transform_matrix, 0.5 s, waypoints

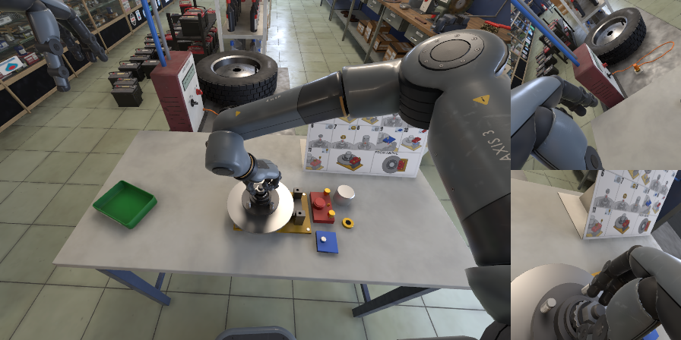R 494 -31 987, -1 2 -100, 49 -87 -3, 33, tips 17 22 124, 26 71 125, 6 72 124, -13 40 67. L 529 297 1316, 0 0 -100, -100 0 0, 96, tips 17 13 122, 29 -106 123, 6 -107 125, -18 -107 121. Head -2 49. Camera 128 -3 1481, 66 -2 -75, -4 -100 0
right matrix: 0.871 0.491 -0.014 0.494 0.491 -0.871 0.024 -0.031 0.000 -0.027 -1.000 0.987; gripper: 0.033; thumb: 0.017 0.022 0.124; index: 0.026 0.071 0.125; middle: 0.006 0.072 0.124; ring: -0.013 0.040 0.067
left matrix: 0.001 -1.000 -0.001 0.529 -1.000 -0.001 0.001 0.297 -0.001 0.001 -1.000 1.316; gripper: 0.096; thumb: 0.017 0.013 0.122; index: 0.029 -0.106 0.123; middle: 0.006 -0.107 0.125; ring: -0.018 -0.107 0.121
head: -0.037 0.851

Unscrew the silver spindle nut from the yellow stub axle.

right matrix: 0.865 -0.502 -0.006 0.495 -0.501 -0.865 0.020 -0.031 -0.015 -0.015 -1.000 0.986; ring: -0.013 0.041 0.066
left matrix: 0.001 -1.000 -0.001 0.529 -1.000 -0.001 0.000 0.296 0.000 0.001 -1.000 1.316
